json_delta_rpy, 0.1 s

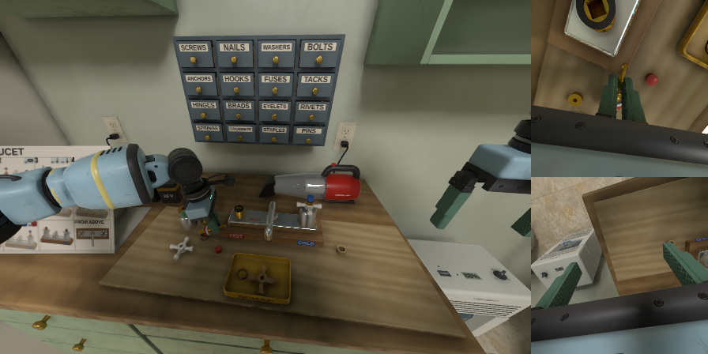R 425 -301 244, -1 0 -100, 0 100 0, 110. L 526 200 55, 4 -19 -98, -98 -21 0, 8. Base. Head 7 32. Camera 188 11 454, 84 10 -54, 12 -99 0

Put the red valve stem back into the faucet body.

{"left": {"position": {"x": 0.8, "y": -0.4, "z": 8.0}, "rotation": {"roll": -3.0, "pitch": -1.0, "yaw": 0.6}, "grip": 0.00}}
